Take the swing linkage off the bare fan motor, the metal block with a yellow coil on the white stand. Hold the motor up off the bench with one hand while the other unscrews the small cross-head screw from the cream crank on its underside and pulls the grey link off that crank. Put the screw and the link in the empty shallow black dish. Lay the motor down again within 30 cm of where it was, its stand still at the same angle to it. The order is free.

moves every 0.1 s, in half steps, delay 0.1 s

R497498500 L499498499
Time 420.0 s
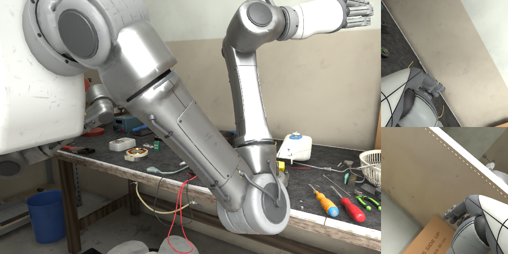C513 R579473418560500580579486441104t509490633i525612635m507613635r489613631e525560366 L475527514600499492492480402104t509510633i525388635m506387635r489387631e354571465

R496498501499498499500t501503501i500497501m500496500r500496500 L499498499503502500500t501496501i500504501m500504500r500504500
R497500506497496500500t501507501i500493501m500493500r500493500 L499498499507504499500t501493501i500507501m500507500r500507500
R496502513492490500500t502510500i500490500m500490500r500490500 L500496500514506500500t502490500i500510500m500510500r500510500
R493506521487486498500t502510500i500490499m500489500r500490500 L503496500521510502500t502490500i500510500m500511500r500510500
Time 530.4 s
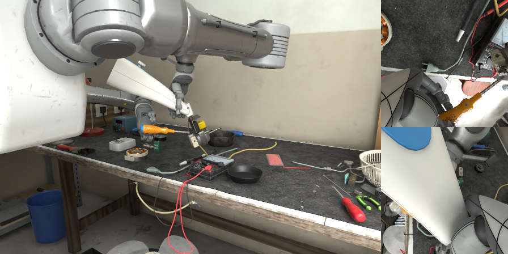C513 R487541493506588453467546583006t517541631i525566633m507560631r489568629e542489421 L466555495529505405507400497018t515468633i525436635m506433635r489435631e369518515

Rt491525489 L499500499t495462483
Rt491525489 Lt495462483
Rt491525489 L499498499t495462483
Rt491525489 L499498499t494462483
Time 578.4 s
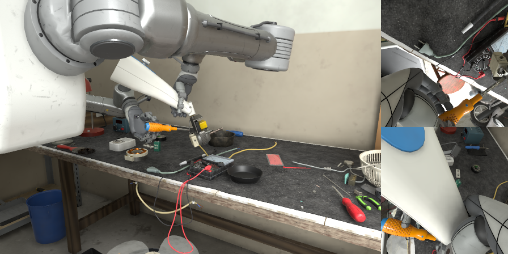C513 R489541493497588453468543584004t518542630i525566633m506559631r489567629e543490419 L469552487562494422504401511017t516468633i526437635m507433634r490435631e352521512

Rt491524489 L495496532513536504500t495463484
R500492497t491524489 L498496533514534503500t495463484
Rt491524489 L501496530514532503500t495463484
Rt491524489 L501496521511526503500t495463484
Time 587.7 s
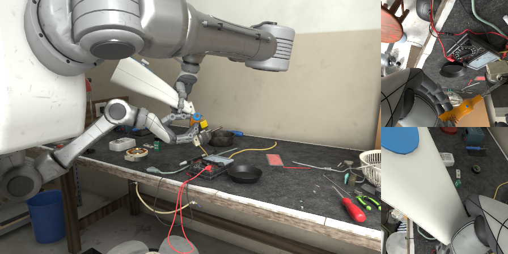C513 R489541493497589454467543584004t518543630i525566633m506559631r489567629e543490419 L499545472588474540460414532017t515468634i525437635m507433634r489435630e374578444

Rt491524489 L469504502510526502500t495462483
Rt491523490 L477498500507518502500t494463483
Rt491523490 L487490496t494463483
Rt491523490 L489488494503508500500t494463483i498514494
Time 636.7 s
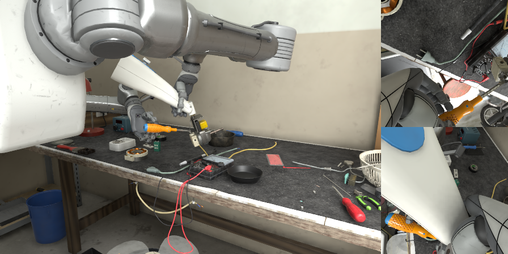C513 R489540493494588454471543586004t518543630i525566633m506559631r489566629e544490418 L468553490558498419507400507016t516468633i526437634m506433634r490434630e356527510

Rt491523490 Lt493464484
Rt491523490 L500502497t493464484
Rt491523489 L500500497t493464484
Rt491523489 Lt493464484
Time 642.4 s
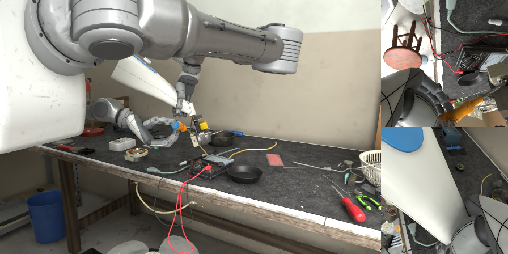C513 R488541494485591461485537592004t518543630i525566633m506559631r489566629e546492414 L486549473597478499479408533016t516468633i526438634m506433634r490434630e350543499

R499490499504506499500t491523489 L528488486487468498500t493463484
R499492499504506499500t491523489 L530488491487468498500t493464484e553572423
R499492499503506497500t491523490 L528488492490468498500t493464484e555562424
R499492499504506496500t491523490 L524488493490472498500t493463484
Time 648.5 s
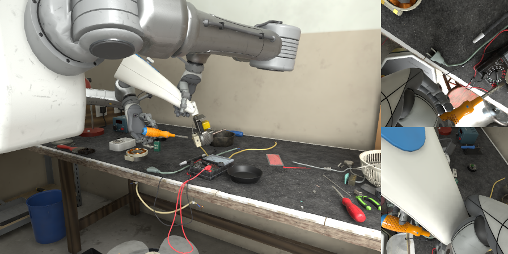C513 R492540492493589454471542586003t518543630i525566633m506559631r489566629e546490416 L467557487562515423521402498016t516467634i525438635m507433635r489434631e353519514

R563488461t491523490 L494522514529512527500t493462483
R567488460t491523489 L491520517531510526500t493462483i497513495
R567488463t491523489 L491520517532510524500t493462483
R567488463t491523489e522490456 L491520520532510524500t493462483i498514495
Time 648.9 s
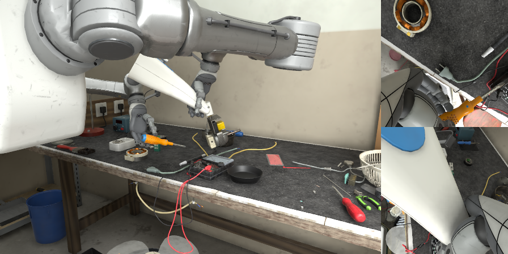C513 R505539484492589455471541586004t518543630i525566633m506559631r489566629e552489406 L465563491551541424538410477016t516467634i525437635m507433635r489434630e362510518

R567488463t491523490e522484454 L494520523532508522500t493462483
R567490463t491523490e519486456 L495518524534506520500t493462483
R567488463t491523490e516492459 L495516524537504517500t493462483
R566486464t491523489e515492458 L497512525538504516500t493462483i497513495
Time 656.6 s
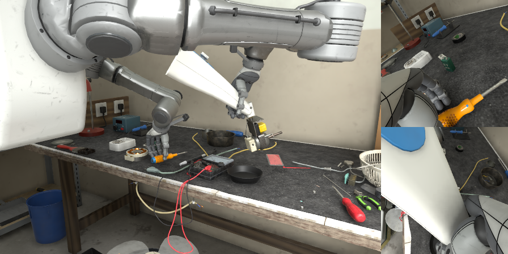C513 R535538469493589454471542586004t518543630i525566633m507559631r489566629e560485383 L470589524508599507557501418038t514476634i525423635m507422635r489422632e408496513

Rt491523490 L500504500493498507500
Rt491523490m500497499 L497502500497500503500
Rt491523490
Rt491523490
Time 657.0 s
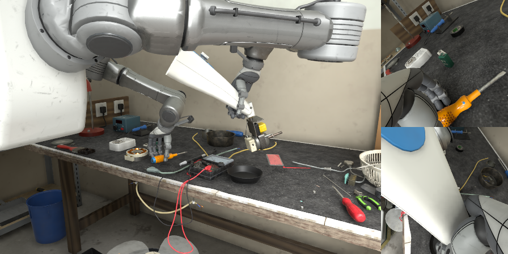C513 R536538469493589454471542586004t518543630i525566633m507559631r489566629e560485383 L470591524501600500558500419038t514476634i525423635m507422635r489422632e410498511

Rt491523490
Rt491523490
Rt491523490 Lt500498500i500503500m500503500r500504500
Rt491523490 Lt501496500i500504500m500504500r500506500
Rt491523490 Li500504500m500504500r500506500
Rt491523490 Lt500497500i500504500m500504500r500506500
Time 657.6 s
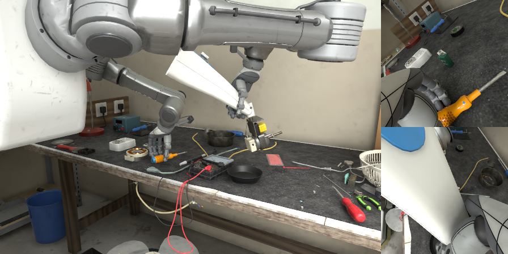C513 R536538469493589454471542586004t518543630i525566633m507559631r489566629e560485383 L470591524501600500558500419035t514475634i525424635m507423635r489424632e410498511

Rt491523489 Lt500497500i500504500m500504500r500506500
Rt491523489 Li500504500m500504500r500506500
Rt491523490 Lt500502500i500504500m500504500r500500499
Rt491523490 Li500505500m500499500
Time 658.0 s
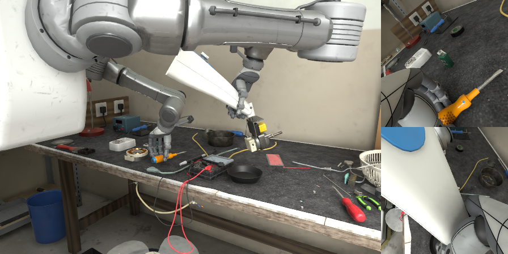C513 R535538469493589454471542586003t518543630i525566633m507559631r489566629e560485383 L470591524501600500558500419027t515472634i525430635m507429635r489432632e410498511

Rt491523490 Lt501492498i500503499m500501499r500503499
Rt491523489m499497498 Lt503475494i499509497m500505498r500503499
Rt491523489 Lt504462486i498516493m499510496r500504499
Rt491523490 Lt505461484i497520492m499511496r500506498
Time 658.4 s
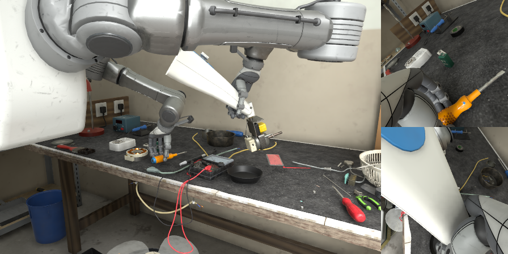C513 R535538469493589454471542586004t518543630i525566633m506558631r489566629e560485383 L470591524501600500558500419025t515472634i525432635m507430635r489432631e410498511

Rt491523490 Lt504462484i497522492m499513496r500506498
Rt491523490 Lt504462484
Rt491523490 Lt504463484i497522491
Rt491523489 Lt504462484m500512495
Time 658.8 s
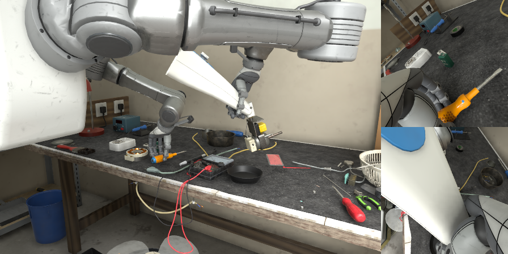C513 R535538469493589454470542586003t518543630i525566633m506558630r489566629e560485383 L470591524501600500558500419022t515470634i525432635m506430635r489432631e410498511

Rt491523489 Lt504462484
Rt491523489 L499492499t504462483
Rt491523489 L499484499t504462483
Rt491523490 L496470499t504462484
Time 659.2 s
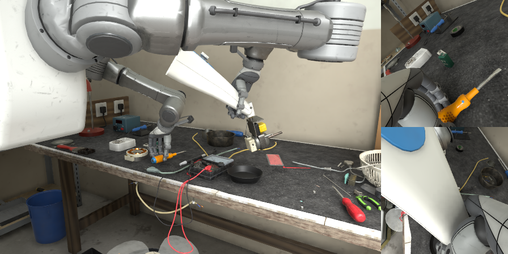C513 R535538469493589454470542586003t518543630i525566633m506558630r489566629e560485383 L470590524501600500558500419022t515470634i523433635m506431635r489432631e410497511

Rt491523490 L494452497t504462484
Rt491523489 L492444494494500500500t504462484i499521492
Rt491523489 L489446489487500498500t503461484
Rt491523489 L480458483477500497500t503461484
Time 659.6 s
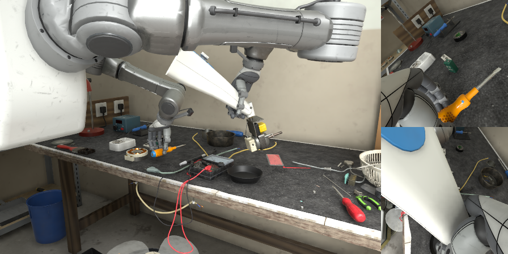C513 R535538469493589454470542586003t518543630i525566633m506558630r489566629e560485383 L470584524501600500558499419022t515470634i523433635m506431635r489432631e408492513

Rt491523490 L476468476469500497500t503461484
Rt491523490 L472476471463498497500t503461484
Rt491523490 L471480470460498494500t503461483
Rt491523489m500498499 L472480469461500491500t503461483
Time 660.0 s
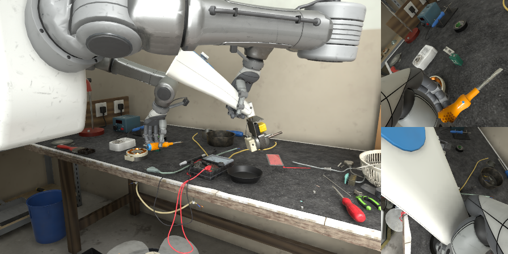C513 R535538469492589454471542586003t518543630i525566633m506558630r489566629e560485383 L466576518503598480558482421022t515470634i525433635m506431635r489432631e400489517

Rt491523489 L474478467461500491500t503461483
R493492501t491523490 L476476467461500491500t503461483e449524511
R486492505t491523490m500498500 L479476467461500488500t503461483
R472492514t491523490 L479476467462500487500t503461483
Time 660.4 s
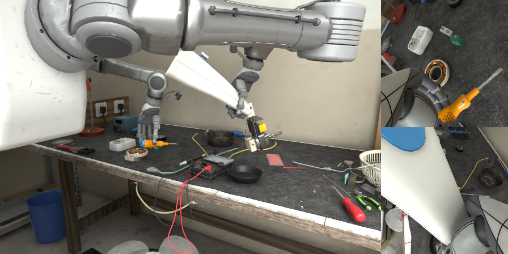C513 R535538469492589454471542586003t518543630i525566633m506558630r489566629e560485383 L462571511509588454557458429022t515470634i525433635m506431635r489432631e388491520

R457490522t491523489 L482472467461498485500t503461483
R443496528t491523490 L485476467462498484500t503461483
R434496533t491523490 L488474467463498483500t503461483
R429496536t491523490 L491474467463498483500t503461483
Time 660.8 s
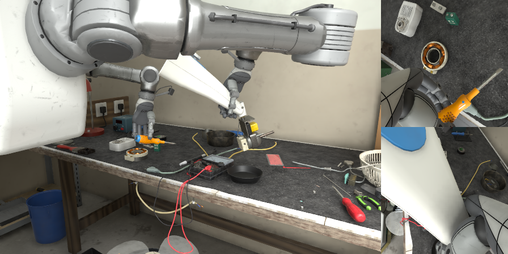C513 R528538473493589454471542586004t518543630i525566633m506559631r489566629e559487388 L459566503517572433552435444022t515470634i525433635m506431635r489432631e378496521

R429494536t491523490 L492476469464496480500t503461483
R430496534t491523490 L495476466465496478500t502461483
R430496534t491523489 L496476467468494478500t502461483
R429496536t491523489 L502478467468494478500t502461483
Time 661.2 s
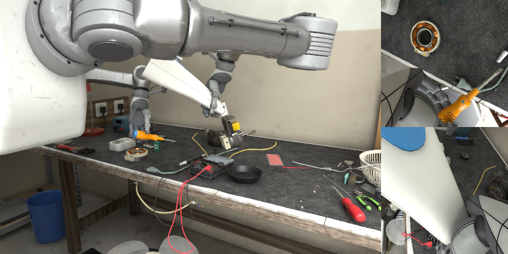C513 R514539480493589454471542586004t518543630i525566633m506559631r489566629e555489398 L458560496527550418543417464022t515470634i525433635m506431635r489432631e369502520

R432494536t491523490e472500555 L503478469468494476500t502461483
R432496536t491523490e470502555 L506480469469492474500t502461483i497520492
R433496534t491523490e468504553 L506480469471490473500t502461483
R439496529t491523489m500497498e468504550 L506480469472490474500t502462483i498520492
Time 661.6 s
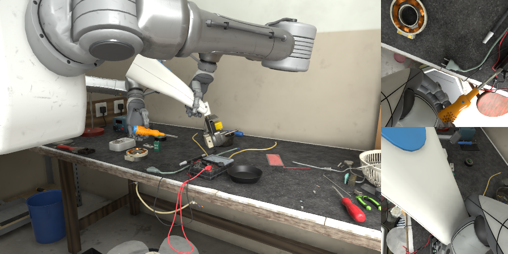C513 R500539488493589454471542586004t518543630i525566633m506559631r489566629e550490409 L460555490538526411529405485022t515470634i524433635m506431635r489432631e362510518

R450494523t491523489e474500539 L507482470473488473500t502462484
R466492517t491523490e481500527 L512484475476488473500t502462484
R483492508t491523490e487502518 L514488483481490477500t502462483
Rt491523490m500498500e494500508 L519492490485492484500t502462483
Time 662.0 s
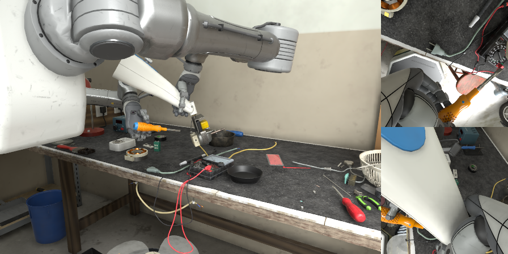C513 R489540493493589454470542586003t518543630i525566633m506558630r489566629e544491417 L462551484547501412511401504022t515470634i525433635m506431635r489432631e355520513

R500492497t491523490 L524498499490494490500t502462483
Rt491523489 L525504503t502462483
Rt491523490 L523504509t502462484
Rt491523490 L518504507t501462484
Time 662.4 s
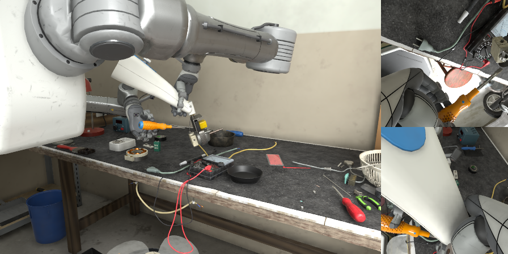C513 R489540494493589454471542586004t518543630i525566633m506559631r489566629e544491418 L467550485550490414502401512022t515470634i525433635m506431635r489432631e356526511

Rt491523490 L513502504t501462484
Rt491523490 L507500502t501462483
Rt491523490 Lt501462483
Rt491523490 Lt501462484
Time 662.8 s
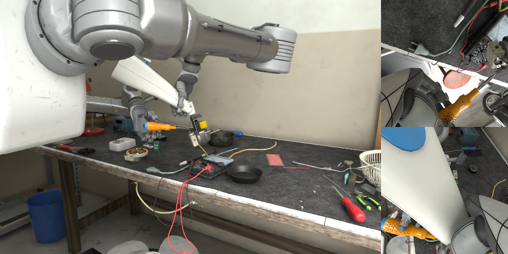C513 R489540494493589454471542586004t518543630i525566633m506559631r489566629e544491418 L470551486550490414502401512022t515470634i525433635m506431635r489432631e359526511

Rt491523489 Lt501462484
Rt491523489m500497498 Lt501462484
Rt491523490 Lt501462483
Rt491523490 Lt501462483
R501494496t491523490m500498500 L501498496t501462484
Rt491523490m500499500 Lt501462484m500512495
Rt491523489 Lt501462484
Rt491523490 Lt501462484
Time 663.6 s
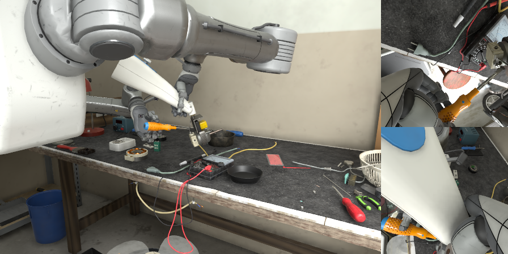C513 R489540493493589454471542586004t518543630i525566633m507559631r489566629e544491417 L470551486550490414502401512022t515470634i525433635m506431635r489432631e360526511

Rt491523490m500498499 L499498496t501462483
Rt491523490 Lt501462483
Rt491523490 Lt501462484e504478510
Rt491523490 Lt501462484e504454521
Rt491523490 L500496497t501462484e505442526
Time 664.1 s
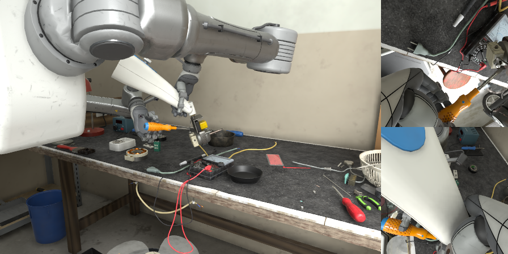C513 R489540493493589454471542586004t518543630i525566633m507559631r489566629e544491417 L470551486550490414502401512022t515470634i525433635m507431635r489432631e360525512

Rt491523490 Lt501462484e505444523
Rt491523490 Lt501462484e508446520
Rt491523490 Lt501462484e508460514
Rt491523490 Lt501462484
